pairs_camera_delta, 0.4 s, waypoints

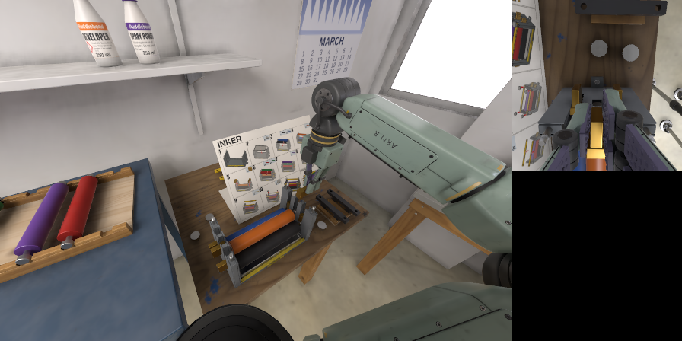R 161 41 503, 0 77 64, 52 55 -66, 10. Base. Head -15 39. Camera 1356, 0 -77 -64

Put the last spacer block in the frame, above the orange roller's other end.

position x=+0 y=+5 z=+4 rotation rx=+0.0 ry=-0.1 rz=+0.0 grip=-10 | base forward=+1 left=-1 turn_left=+0.0
